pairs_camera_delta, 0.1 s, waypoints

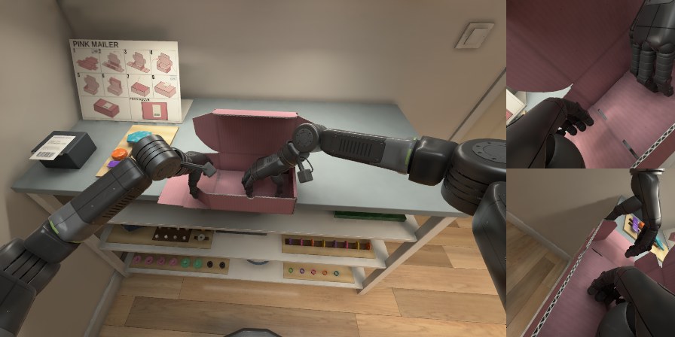R 31 71 669, -1 71 71, -100 -6 5, 65, tips 16 7 124, 21 88 126, 4 85 125, -12 88 122, -27 89 109. L -147 42 658, 1 69 73, -28 70 -66, 70, tips 14 -3 124, 21 -88 125, 4 -89 125, -13 -89 121, -27 -90 109. Base. Head 2 45. Camera 1409, 0 -69 -72

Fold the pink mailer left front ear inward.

R: position x=+2 y=+13 z=+11 rotation rx=-0.7 ry=+0.2 rz=-0.5 grip=+9 thumb thumb_x=-2 thumb_y=+0 thumb_z=+0 index index_x=-1 index_y=+1 index_z=+0 middle middle_x=-1 middle_y=+15 middle_z=+2 ring ring_x=+0 ring_y=+0 ring_z=+0 little little_x=+0 little_y=+0 little_z=+0 | L: position x=+30 y=-11 z=+12 rotation rx=+0.0 ry=-5.8 rz=-6.1 grip=-2 thumb thumb_x=+1 thumb_y=-2 thumb_z=+0 index index_x=+0 index_y=+0 index_z=+0 middle middle_x=+0 middle_y=+0 middle_z=+0 ring ring_x=+0 ring_y=+0 ring_z=+0 little little_x=+0 little_y=+0 little_z=+0 | base forward=+0 left=+0 turn_left=+0.0 | head pan=-0.2 tilt=-0.1
